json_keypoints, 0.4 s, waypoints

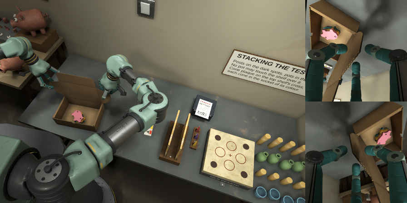R 539 -141 179, -3 34 -94, -48 82 31, 39, tips 0 -28 147, 24 14 147, -24 14 147. L 539 142 179, -3 -34 -94, 50 81 -32, 39, tips 0 28 146, 24 -14 146, -24 -14 147. Base. Camera -16 -445 1034, 54 6 -84, 19 -98 6
{"right": {"points": [543.0, -182.2, 292.0, 553.5, -165.1, 170.0, 525.0, -116.9, 188.6], "thumb": [0.0, -27.7, 146.5], "index": [23.8, 13.7, 146.6], "middle": [-23.8, 13.7, 146.6]}, "left": {"points": [542.8, 183.5, 291.1, 553.3, 166.1, 169.2, 524.0, 118.1, 187.9], "thumb": [0.0, 27.6, 146.4], "index": [24.1, -13.7, 146.3], "middle": [-23.8, -13.9, 146.8]}, "base": [0.0, 0.0, 0.000]}

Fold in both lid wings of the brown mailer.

{"right": {"points": [542.6, -182.6, 292.2, 550.9, -161.4, 171.9, 527.2, -121.5, 187.2], "thumb": [0.0, -22.6, 146.5], "index": [19.3, 10.4, 146.6], "middle": [-19.8, 11.7, 146.6]}, "left": {"points": [542.0, 183.1, 291.4, 550.2, 161.6, 171.0, 525.9, 121.8, 186.6], "thumb": [0.0, 22.0, 146.4], "index": [20.1, -11.7, 146.3], "middle": [-18.8, -10.9, 146.8]}, "base": [0.1, -0.1, 0.000]}
